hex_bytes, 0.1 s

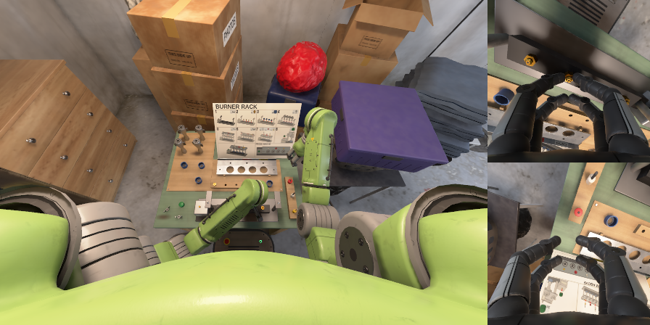R 246 651 359, 0 100 0, -94 0 -35, 22, tips 19 -19 146, 18 19 147, -18 19 147, -18 -19 146. L 20 751 182, -5 99 9, -91 0 -41, 9, tips 19 12 147, 18 -13 147, -18 -7 144, -18 7 144. Base. Head 0 62. Camera 805, 0 88 47, 100 0 0

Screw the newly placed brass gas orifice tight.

800800800800800800D3A8008008008008008008008008008008008008087D87F7842800AB0FFF7F380E8098007EF8138007F080E80081080E800800800800800
